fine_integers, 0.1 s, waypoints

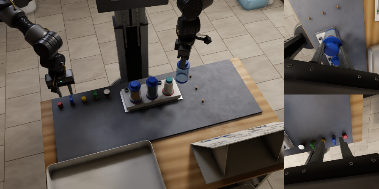R 496 -369 189, 0 0 -100, 10 -100 0, 38. L 484 169 269, 0 0 -100, 90 -44 0, 37. Base. Camera 1305 -131 1200, -59 8 -81, 16 99 -3
49588,-36909,18929,31341,1530,36,3802,48418,16875,26941,-26641,-16585,-55,3674,0,0,0

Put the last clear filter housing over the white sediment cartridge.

49554,-36902,18882,31344,1530,37,3802,47157,11914,27779,-24942,-19014,42,2736,54,0,9
